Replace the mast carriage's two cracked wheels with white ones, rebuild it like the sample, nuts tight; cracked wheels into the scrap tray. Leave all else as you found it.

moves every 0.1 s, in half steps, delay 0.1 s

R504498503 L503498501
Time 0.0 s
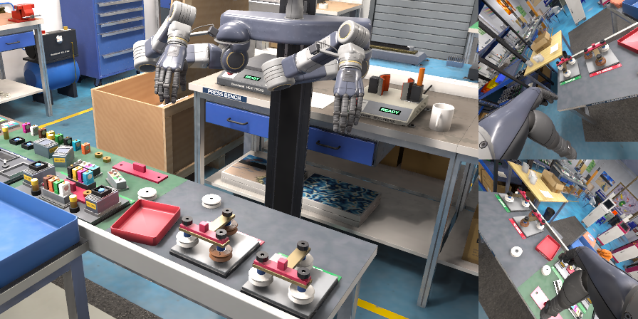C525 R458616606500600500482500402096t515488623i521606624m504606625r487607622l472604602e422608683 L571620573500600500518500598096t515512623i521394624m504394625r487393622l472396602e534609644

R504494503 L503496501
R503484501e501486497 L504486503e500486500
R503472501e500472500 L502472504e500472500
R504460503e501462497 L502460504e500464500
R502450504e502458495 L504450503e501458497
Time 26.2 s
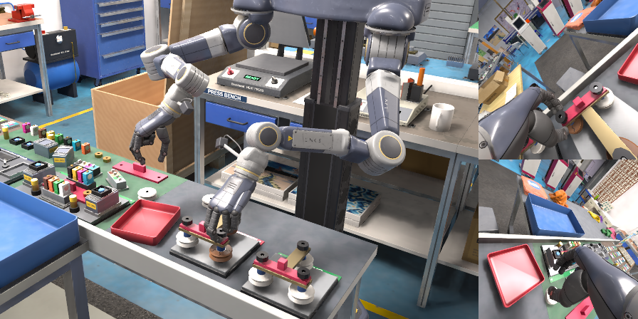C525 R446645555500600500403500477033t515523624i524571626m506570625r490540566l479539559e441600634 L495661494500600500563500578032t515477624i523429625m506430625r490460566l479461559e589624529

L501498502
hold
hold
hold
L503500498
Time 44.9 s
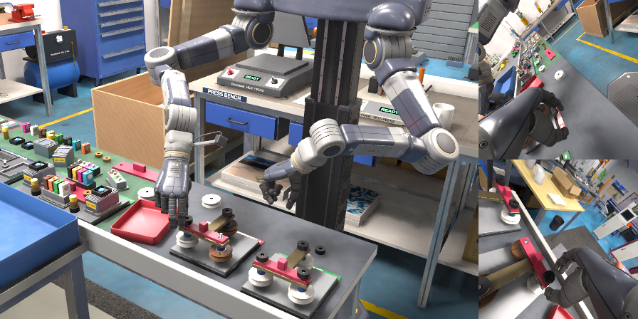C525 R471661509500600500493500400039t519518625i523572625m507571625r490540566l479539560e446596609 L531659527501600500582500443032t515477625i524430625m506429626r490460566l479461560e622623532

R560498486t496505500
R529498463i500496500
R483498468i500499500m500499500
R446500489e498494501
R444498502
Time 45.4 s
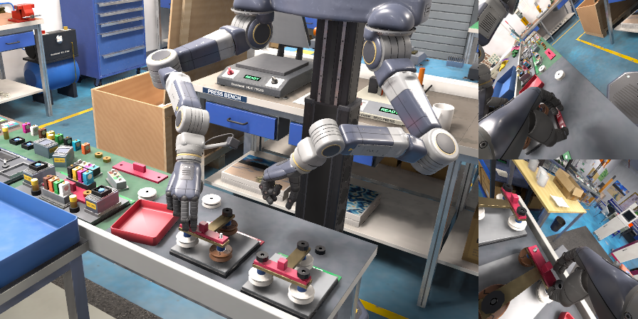C525 R476661504501600501494501400037t519519625i524570626m507571625r490540566l479539560e449596604 L531659527500600500582500443032t515477625i524430625m506429626r490460566l479461560e622623532

Rt494507499
Rt496507499
R503500501t499502500
hold
R501498521t501499500
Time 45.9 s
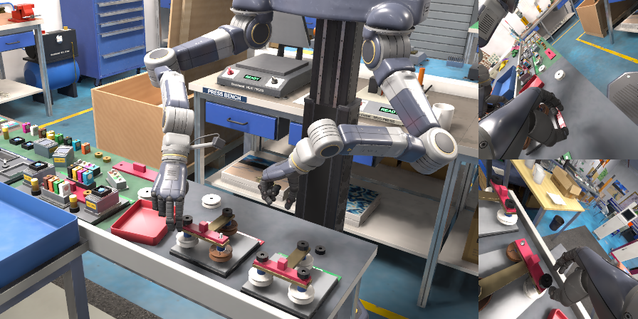C525 R470661504500600500494500400032t514524625i524570625m507571625r490540566l479539560e449596605 L531659527500600500582500443032t515477625i524430625m506429626r490460566l479461560e622623532

R500498545t501499500
R523498540
R559498515e505500490
R558500483
R525500461i500496499
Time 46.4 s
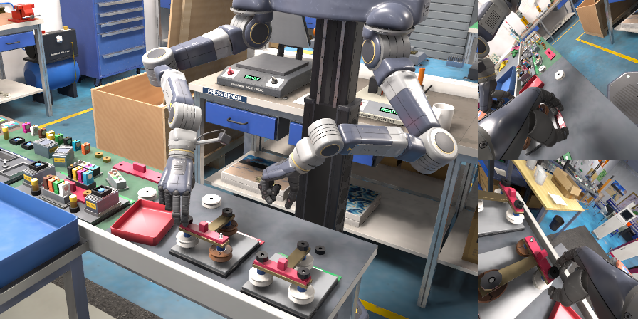C525 R477661508500600500494500400034t515523625i524571626m506572625r490540566l479539560e448596606 L531659527501600500582500443032t515477625i524430625m506429626r490460566l479461560e622623532

R481500467i500499500m500498500
R446498489
R446498520
R466500543t494507499e477496538
R518500536e488498522
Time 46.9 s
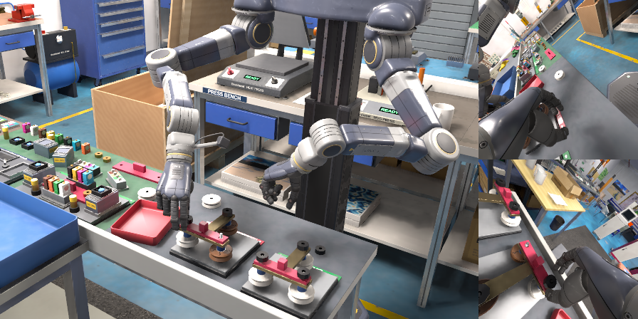C525 R470661507500600500494500400034t516521625i524570625m506570625r490540566l479539560e447596608 L531659527500600500582500443032t515477625i524430625m506429626r490460566l479461560e622623532

R561496514t500501500e506504491
R559498484e517502468
R526500462
R481498467
R446498489
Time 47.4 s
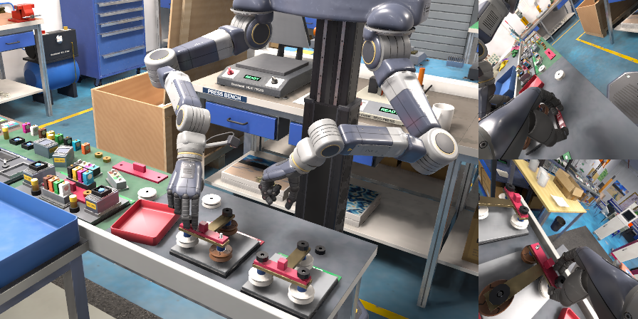C525 R478661504500600500494500400033t515523625i524571626m506571625r490540566l479539560e450596603 L531659527500600500582500443032t515477625i524430625m506429626r490460566l479461560e622623532

R446498520
R466500543t493507499
R516502537e487498525
R559498515t499501500
R559496484
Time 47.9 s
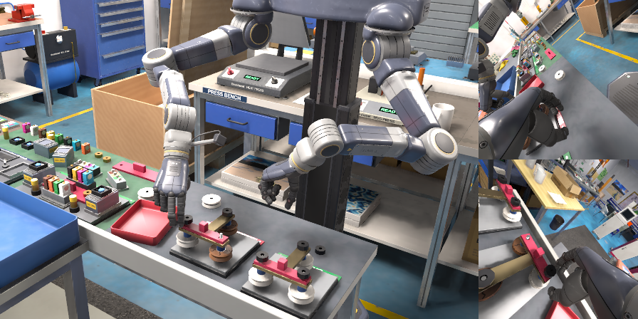C525 R472661510500600500493500400034t514523624i523574626m506570625r490540566l479539560e447597608 L530659527501600500582500443032t515477625i524430625m506429626r490460566l479461560e622623532

R528498461t501500500
R481500467
R446498489
R446498520
R466500543t493507499e478500540
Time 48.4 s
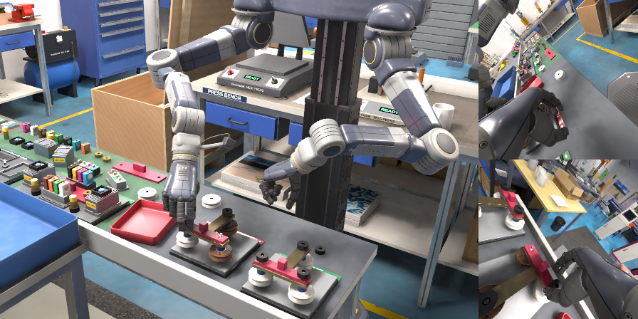C525 R472661504500600501494501400038t519517625i524571626m506571625r490540566l479539560e448597606 L531659527500600500582500443032t515477625i524430625m506429626r490460566l479461560e622623532

R519502538e488498522
R561498514t499501500e505500490
R559498484
R526498462
R481498467
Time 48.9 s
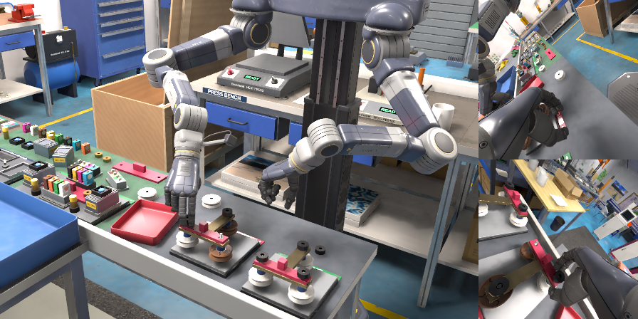C525 R478661506500600500494500400032t514523625i524571626m506571625r490540566l479539560e449597604 L531659527500600500582500443032t515477625i524430625m506429626r490460566l479461560e622623532

R446498489
R443498519
R463500542t494507499e476498541
R519502538
R562498516t500501500
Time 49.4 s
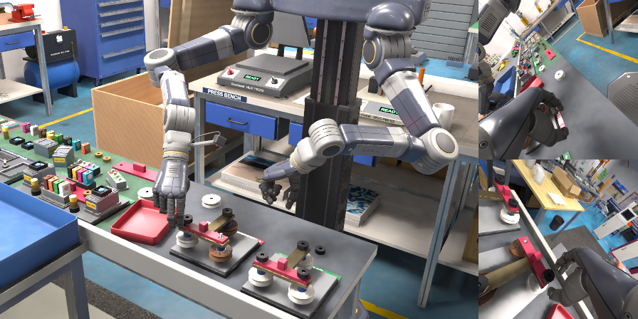C525 R469661509500600500493500400033t515523625i524570626m506570625r490540566l479539560e446597609 L531659527501600500582500443032t515477625i524430625m506429626r490460566l479461560e622623532

R549494495
R503492486
R479494489
hold
hold
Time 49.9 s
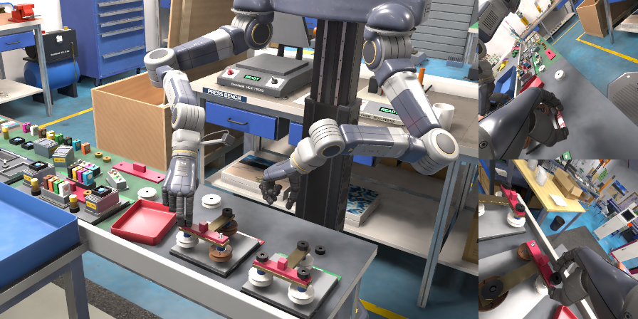C525 R474660507500600500494500400032t515523625i524571626m506571625r490540566l479539560e448597607 L531659527500600500582500443032t515477625i524430625m506429626r490460566l479461560e622623532

hold
hold
hold
R501498502
R501498502
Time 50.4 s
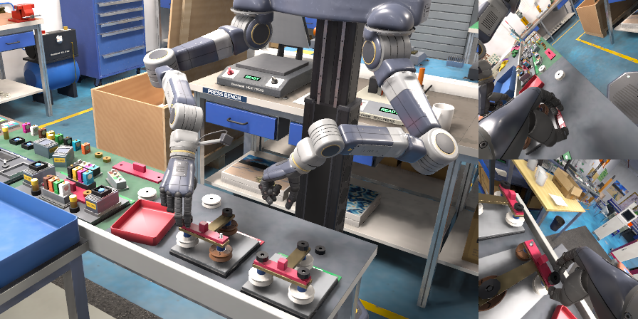C525 R474660507500600500494500400032t515523625i524570626m506570625r490540566l479539560e448597607 L531659527500600500582500443032t515477625i524430625m506429626r490460566l479461560e622623532

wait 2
Rt500506500i500494500m500495500
hold
Rt500506500i500494500m500495500
Rt500505500i500494500m500495500
Rt500500499i500499500m500495500
Rm500495500
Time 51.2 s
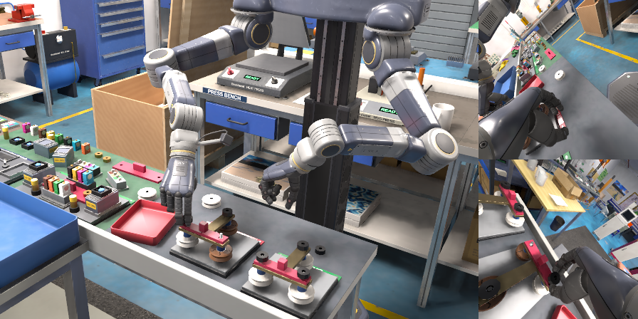C525 R474660507500600500494500400021t515528625i524565626m506564625r490540566l479539560e448597607 L531659527500600500582500443032t515477625i524430625m506429626r490460566l479461560e622623532

Rm500495500
Rm500495500
Rt501505499i500496499m500499499
Rt501510498i499494498m500497498r500500498l500500498
Rt501515497i499492498m500495497r500500497
Rt501513497l501500497
R502498503500492500500i499492498r500500497e498486497
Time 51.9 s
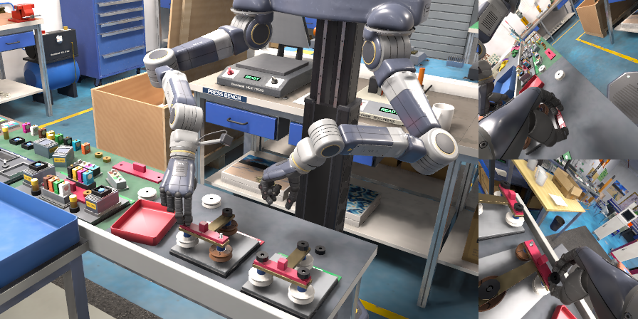C525 R474660507500600500494500400018t515529624i524564626m507560625r490540563l479539558e448597607 L531659527500600500582500443032t515477625i524430625m506429626r490460566l479461560e622623532

R502500503500466500500r500500497l501501497e496484498
R502500503500444500500t501513496i499491497m499493497
R502498503500440500500t502516496i498490497m499492497r500500497l500500498
R502494503500462500500t502517495i498489497m499491496r500500497l500500498
R500490504500486500500l500500498
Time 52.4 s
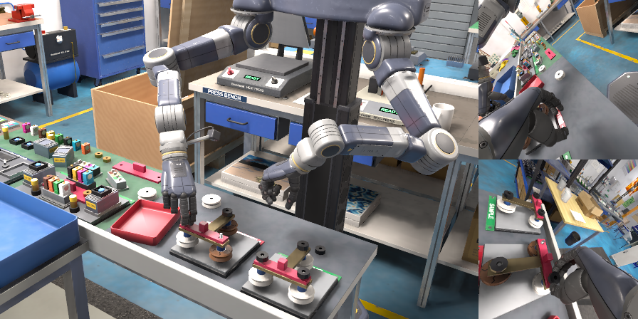C525 R474660507500600500533500406017t515530624i524564626m506560625r491540559l479540554e448597607 L531659527500600500582500443032t515477625i524430625m506429626r490460566l479461560e622623532

R500490504m500492496r500501498l500501498
Ri499488496l500501498
hold
Rr499501499l500501499
R502498503
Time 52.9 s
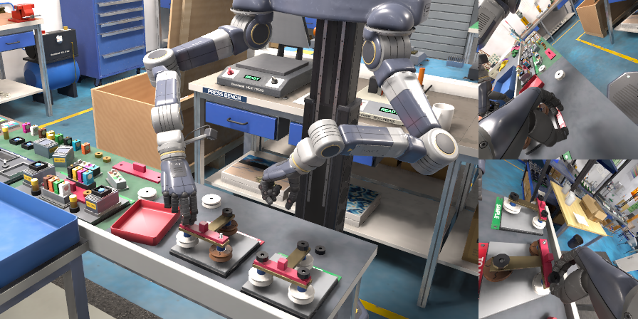C525 R474660507500600500533500406017t515530624i525564626m507560625r490541557l479541551e448597607 L531659527501600500582500443032t515477625i524430625m506429626r490460566l479461560e622623532

hold
Rr500501499
R500496504
R501498502
hold
hold
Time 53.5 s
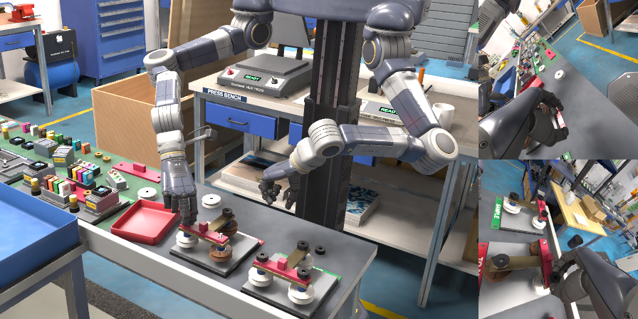C525 R474660507500600500533500406017t515530624i525564626m507560625r490542556l478541551e448597606 L531659527500600500582500443032t515477625i524430625m506429626r490460566l479461560e622623532

hold
Ri498490497r500501499
Rt501508498i499495499m500496499
Rt500499500i500501500m500501500r500499500
Rt500498500i500502500m500502500r500499500
Rt500497500i500503500m500503500
Rt500497500i500503500m500503500
Rt500494500i500505500m500509500r500499502l500499501
Rt501496500m500507500r500499506l500499503
Ri499502500l501497504
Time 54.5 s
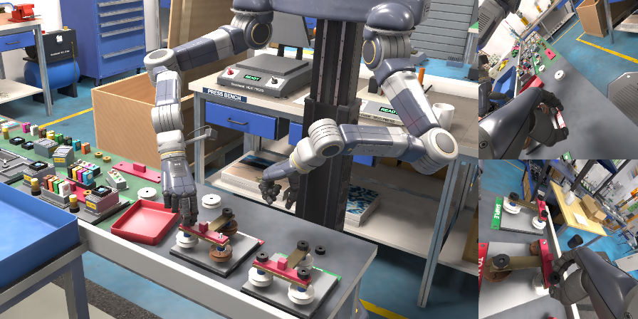C525 R474660507500600500533500406031t514523624i525570626m507569625r490541558l478541552e448597606 L531659527500600500582500443032t515477625i524430625m506429626r490460566l479461560e622623532

Rl501499505
Rr500500502
R500500504500518500500r500500502l500500503e502512503
R502504503500544500500r500500502e505526511
R505506504500562500500r500500502l500500502e514542508
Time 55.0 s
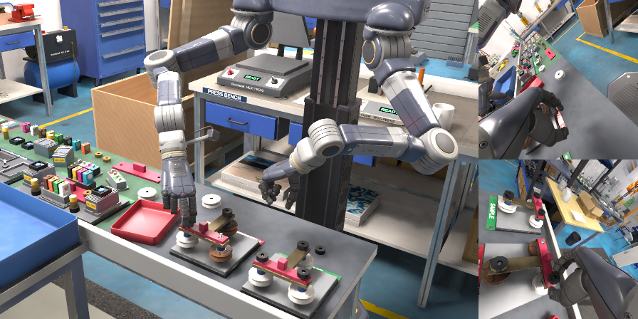C525 R474661507500600501512501401033t515523624i524570626m507570625r490541564l479539558e448600608 L531659527500600500582500443032t515477625i524430625m506429626r490460566l479461560e622623532

R511502495498552501500r500500502e522540493
R524498478498526501500
R508498479
R466500491t500501500r500500501
R452498514t499504500
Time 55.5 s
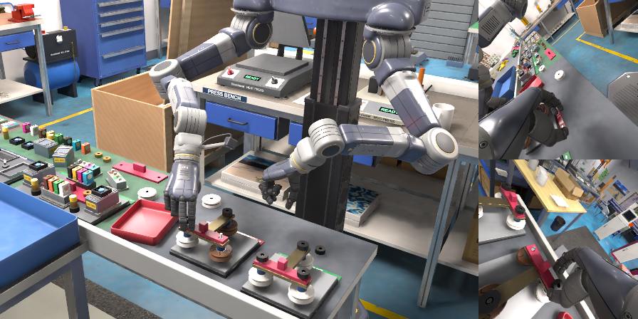C525 R474661504500600501494501400039t519517625i524570626m507570625r490541565l479539559e452605605 L531659527500600500582500443032t515477625i524430625m506429626r490460566l479461560e622623532

R463498540t495508499
R507502541
R553500521t500501500
R560498490500500500500e513498473
R535500466i500496499e517488456
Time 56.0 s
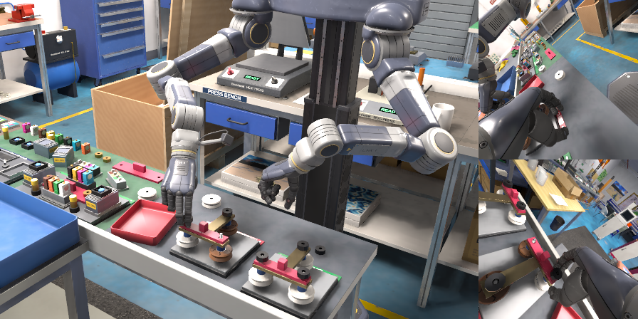C525 R477661509500600500494500400033t515524624i524571626m507572626r490541566l479539559e451606609 L531659527501600500582500443032t515477625i524430625m506429626r490460566l479461560e622623532

R489498464
R450498484
R445498513i500501500
R461498539t496506499
R509500541t498504499
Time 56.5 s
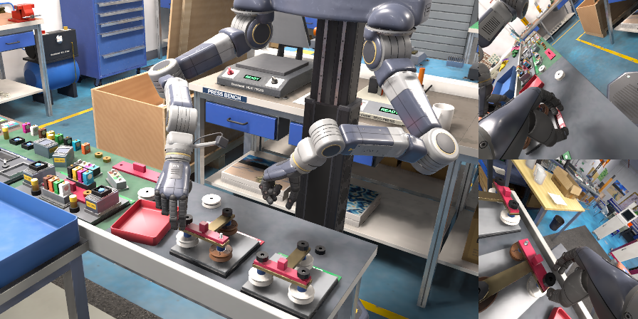C525 R470661508500600500494500400034t515522625i524570625m507570625r490541566l479539559e450605610 L531659527500600500582500443032t515477625i524430625m506429626r490460566l479461560e622623532

R555500520t500501500e503506501
R562498489e514498470
R530498465i500496500e520492457
R487498464i500499500e513488468
R450498484
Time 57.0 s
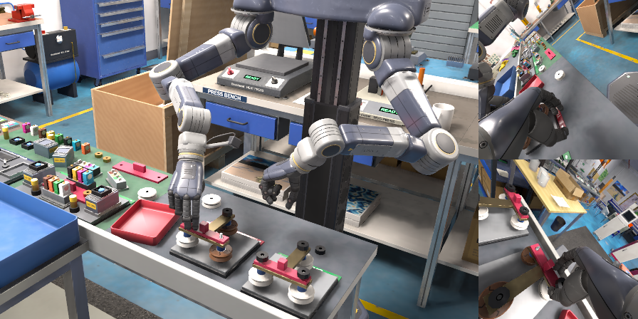C525 R477661504500600500494500400034t516522625i524571626m507571625r490541566l479539559e452605605 L531659527500600500582500443032t515477625i524430625m506429626r490460566l479461560e622623532

R445498514
R463498540t496507499
R511502540
R553500521t499501500
R551494499
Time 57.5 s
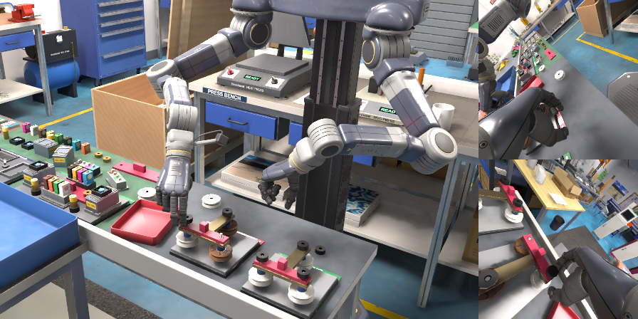C525 R474661510500600500494500400035t515523624i524574626m507571626r490541566l479539559e450607611 L531659527501600500582500443032t515477625i524430625m506429626r490460566l479461560e622623532

R509492487i500496499e504488481
R478492488m499497499e499484487
R482496495
R496498500
hold
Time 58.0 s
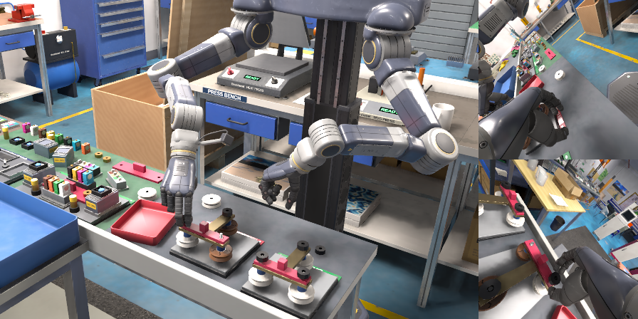C525 R474660507500600500494500400032t515523625i524570625m506570625r490541566l479539559e450605608 L531659527501600500582500443032t515477625i524430625m506429626r490460566l479461560e622623532

hold
Rt500506499i500496500m500495500
hold
hold
Rt500504500i500496500m500495500
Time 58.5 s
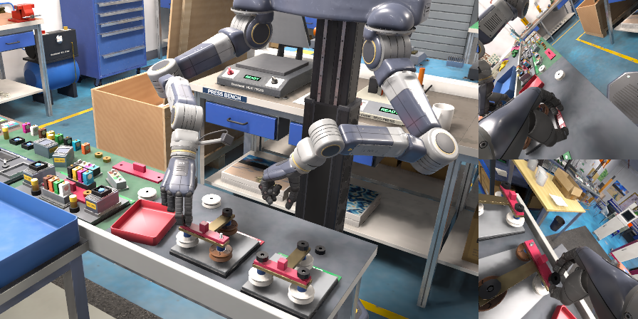C525 R474660507500600500494500400023t515528624i524566625m506566625r490541566l479539559e450605608 L531659527500600500582500443032t515477625i524430625m506429626r490460566l479461560e622623532

Ri500496500m500495500
Rt500498500
Ri500501500m500495500
Rt501505499i499499500m500499499
Rt501513498i499495499m500496498r500500498l500500498
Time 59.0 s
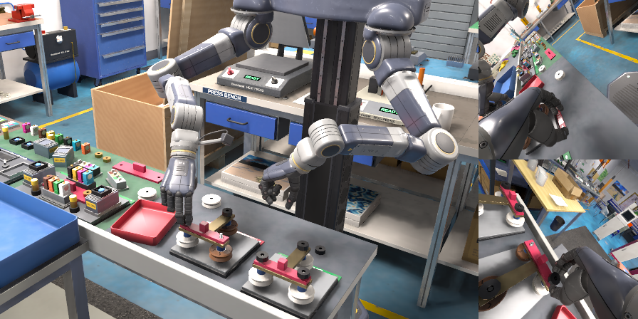C525 R474660507500600500494500400020t515528624i524565625m506561625r490541566l479539559e450605608 L531659527500600500582500443032t515477625i524430625m506429626r490460566l479461560e622623532

Rt501515496i499493498m500496497r500500497
R502500503500484500500t501510497i499494498l501500497e494488499
R499500503500454500500t501511497i499494498m500494498r500500497
R499498503500434500500t502511497m500494498r500500497l501501498
R499494503499448498500t502513497i499493498l500501498
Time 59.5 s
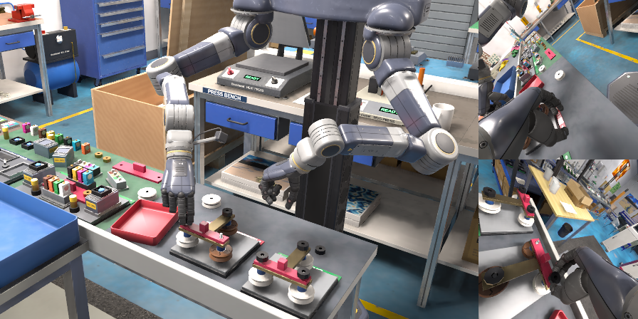C525 R474660507500600500523500403018t515530624i523564625m506561625r490541562l479539556e449603608 L531659527500600500582500443032t515477625i524430625m506429626r490460566l479461560e622623532

R501490502499476498500t502514496i499492498m500493497r500500497l500500498
R501490502t501515496i499491498l500500498
Rt502516495i499490497m500492497r500500497l500501498
Rt502517495l500501498
Rr499501498l500501498
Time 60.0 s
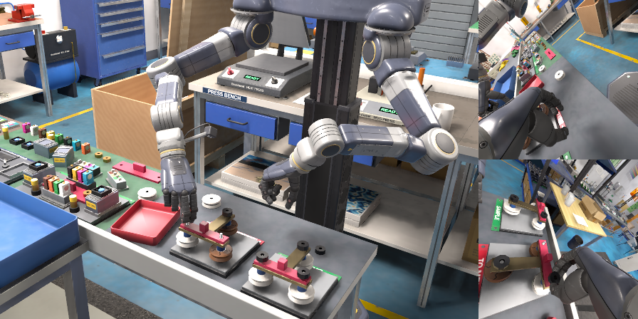C525 R474659507501600500533500406017t515530624i524564625m507560625r491541558l479541552e450603608 L531659527500600500582500443032t515477625i524430625m506429626r490460566l479461560e622623532

hold
R502490503t502516495l500501499
R502476506i498492497m499493497r500501499
R501472516t502515496i499492498e489484509 L491498501
R501480532m499494497r500501499e484490524 L473494498
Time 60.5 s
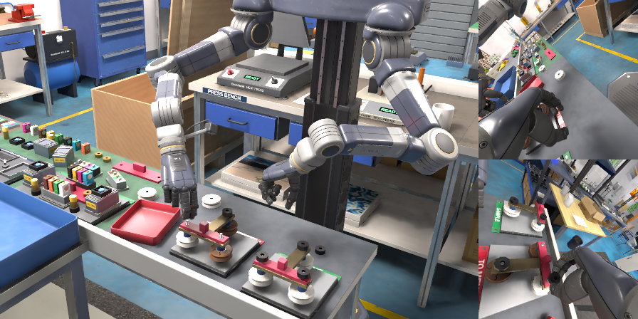C525 R474654509500600500533500406017t515530624i524564625m506560625r490542556l478542551e448601609 L529659527500600500582500443032t515477625i524430625m506429626r490460566l479461560e621623531

R500498552500502500500t502514496i499492498r500501499e481504545 L451492493
R498520572e483520563 L433488490
R500536587500502500500e487528577 L420486489
R502546593500504500500e492532585 L416486487
R503552595m500495498 L423490490
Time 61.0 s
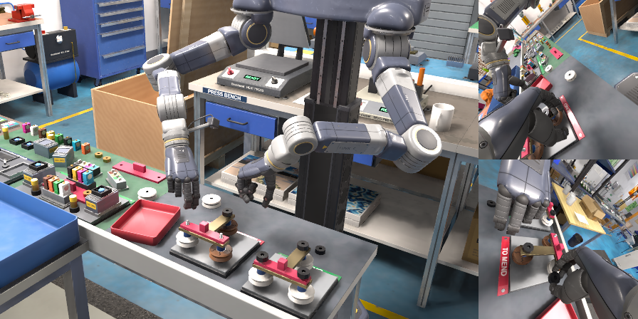C525 R474663531500600499530499405017t515530624i524564625m506560625r490543556l478542551e444607628 L509656523501600501582500443032t515477625i524430625m506429626r490460566l479461560e604617523

R504554597501502502500t501513496 L433492490499500503500
R504552589500502500500 L448496493
R504550578502502499500e517524572 L464502495
R503546562e515514554 L479504497
R504542547e514514541 L492502498
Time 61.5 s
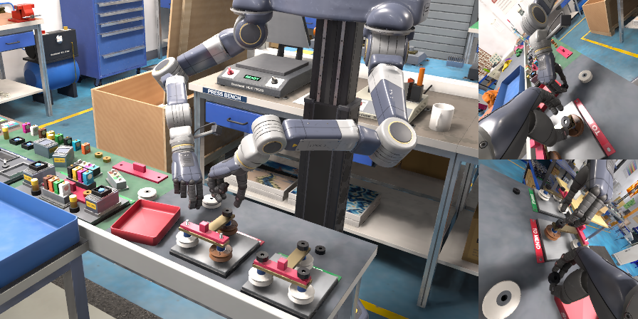C525 R474676550500600500529499404017t515530624i524564625m506560625r490543556l478542551e448615650 L498656522500600501582500443032t515477625i524430625m506429626r490460566l479461560e592613521

R503536531500502500500e513512525
R502530515500502500500
R502518506
R501506502
hold
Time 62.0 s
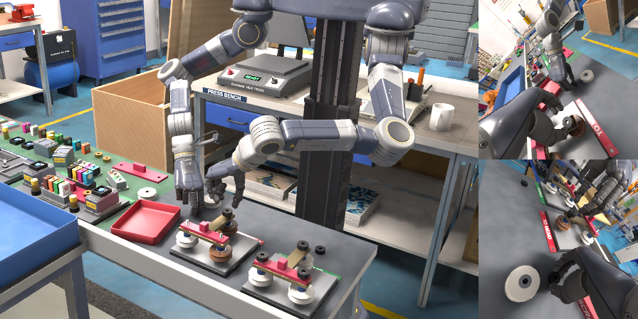C525 R474682555500600500528500404017t515530624i524564625m506560625r490543556l478542551e451617654 L498656522500600500582500443032t515477625i524430625m506429626r490460566l479461560e591613521

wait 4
R503500501 L504498500
hold
hold
L503502501
R501500502 L503516501
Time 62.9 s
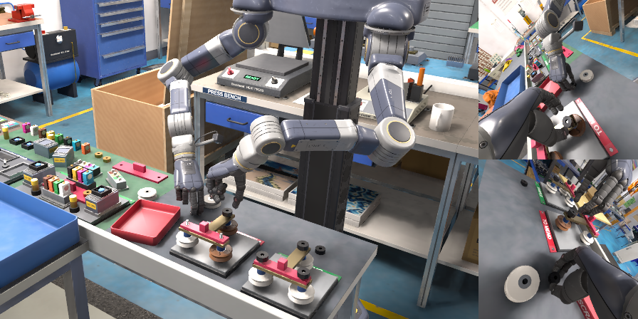C525 R475682554500600500528500404017t515530624i524564625m506560625r490543556l478542551e451617654 L498656521500600500582500443032t515477625i524430625m506429626r490460566l479461560e592613521

L500528500
L501532502
Rm500496499 L501528502
L503516501
hold
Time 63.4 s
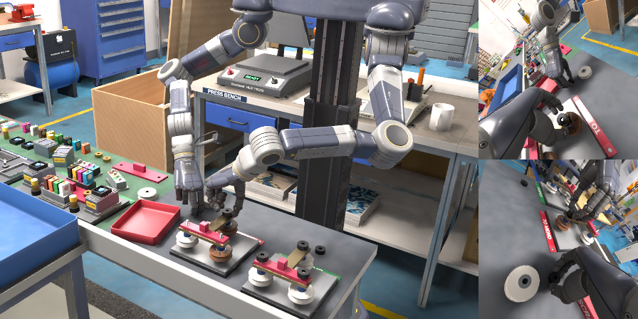C525 R474682555500600500528500404017t515530624i524564625m506561625r490543556l478542551e450617654 L498663521500600501582500443032t515477625i524430625m506429626r490460566l479461560e591616523

hold
hold
Rt501507498i499496499m500497499 Lt500494500i500505500m500506500
Rt501500500i500499500m500499500
Rt500499500i500502500m500502500 Lt500494500i500505500m500506500
Rt500498500i500503500m500503500 Lt500494500i500506500m500506500
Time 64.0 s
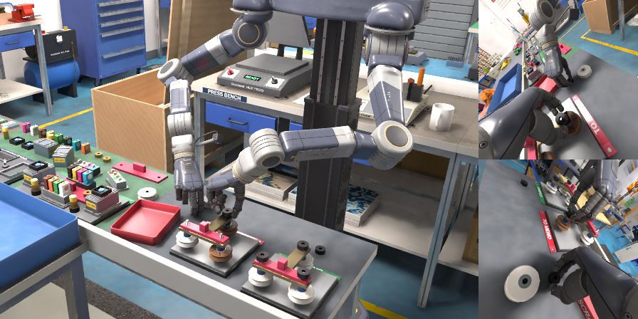C525 R474682555500600500528500404019t515529624i524564626m506561625r490543556l478542551e450617654 L498663521500600500582500443023t515472625i524434625m506434626r490460566l479461560e592616523

Rt500497500i500504500m500505500 Lt500500499i500505500m500506500
Rt500496500i500504500m500504500 Lt500498499i499501499m500501499
Rt500497500i500502500m500505500r500499502l500499501 L501500502t501486496i499505498m500505497r500500499l500500499
Rr500497503l500500503 Lt503474492i498510497m499509495r500500497l501500497
Rr500498506l500499503 Lt504468488i498514496m499514494
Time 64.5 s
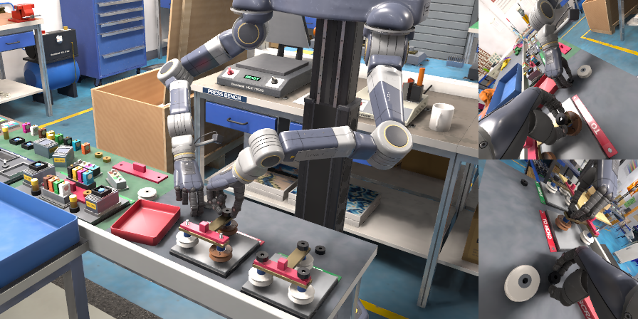C525 R474683555500600500528500404028t515525624i524569625m506567625r490542557l478541551e451617654 L498663521500600500582500443019t515471624i524437625m507438625r490460565l479461559e591616523

Rr500499504l501498506 Li498514495r500500497
R501488502r500500503 L501498502500482500500i497515495r500500497l501500497e513502499
R501470502r500500502l500500503 L501498502499446498500
R498456497500498500500r500500502l500500502 L504498502500422500500i497514495r500500497
R491446486500492500500r500500502 L503500501498414501500t508470488r500500497l500500498
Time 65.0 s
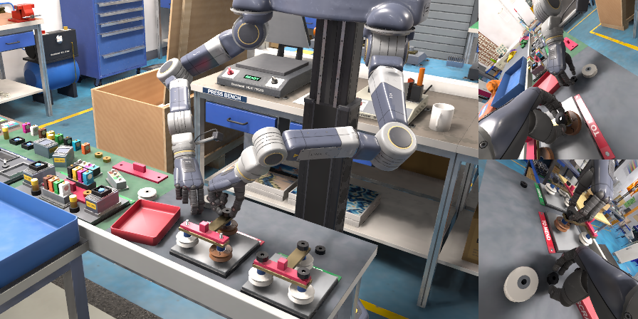C525 R474678554500600500528500404029t515525624i524569625m506569625r490540563l478540558e449615654 L498663521501600500594499466016t511469624i524438625m506438625r491460561l480461555e598619525

R479442471500482500500r500500502 L502500499500414500500
R466436453501470502500r500500502l500500501 L502498499500414500500
R457434442501460502500r500500502 L501500502500414500500t507470488r499499498l500499499
R453434437500454500500 L501500502500414500500e470528528
R455436436499452498500 L501498502500432500500
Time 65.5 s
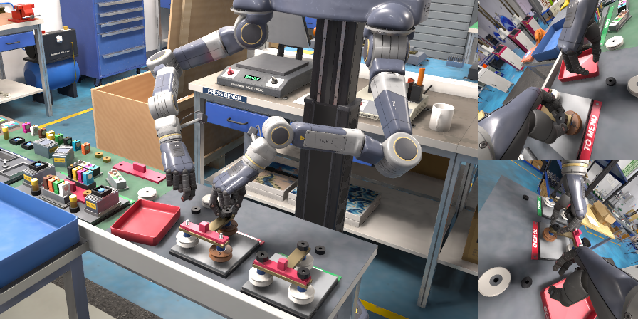C525 R465662543499600501552501415029t515525624i524569625m506569625r490540566l478540559e442604638 L498663521500600500590500544016t515469624i523437625m506439625r490460558l479460553e598628532

R456440438499452498500 L499498503500466500500r500499499l500499499
R462448443500458500500
R467458452500466500500
R471468461498474501500 Lr500499499l500499499
R476480470498482501500
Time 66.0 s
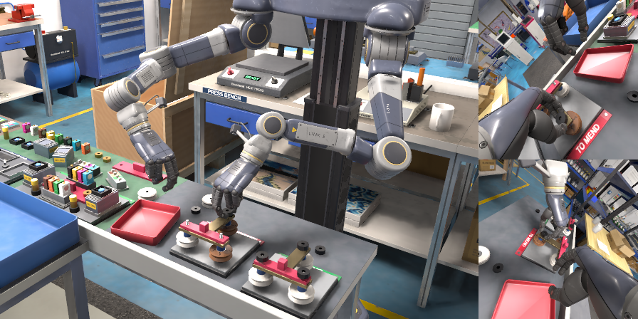C525 R455648527500600500581500441029t515525624i524569625m506569625r490540566l478540559e444595614 L498663521499600500577500564016t515469625i523437625m506439625r490459557l478459551e596629534

R485490484500490500500
R494496494
Re500490493
hold
hold
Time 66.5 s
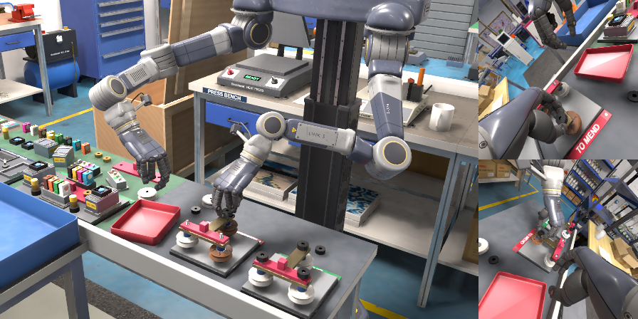C525 R452646524500600500585500447029t515525624i524569625m506569625r490540566l478540559e445592609 L498663521500600500577500564016t515469625i523437625m506439625r490458556l478458551e596630534

hold
Rt501499500i500502500
Rt500491502i498511502m500492494
Rt500478502i496524502m499481478
Rt500469500i493530499m500476460
Rt500471497i494525496m501484459 Lt504470487r500499500
